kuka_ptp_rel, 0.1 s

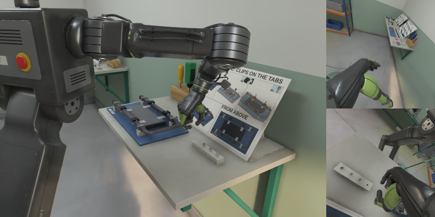R joints 75 88 -98 109 105 -82 -124, 268 -418 69, 15 -11 -98, -75 64 -19, 9, tips 18 30 106, 18 64 108, 7 43 74, -10 40 66, -21 39 59. L joints -36 63 83 125 81 -92 89, 332 481 368, 57 -50 -64, -45 -85 27, 96, tips 15 12 123, 21 -106 124, 4 -106 125, -13 -107 122, -28 -104 102. Torso joints 462. Base. Camera -515 -598 467, 87 33 -37, 36 -93 0

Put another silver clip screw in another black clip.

R: PTP_REL {A1 -1.29, A2 0.47, A3 -0.63, A4 -3.31, A5 1.98, A6 -1.37, A7 -4.47}
R: GRIP(9.0)
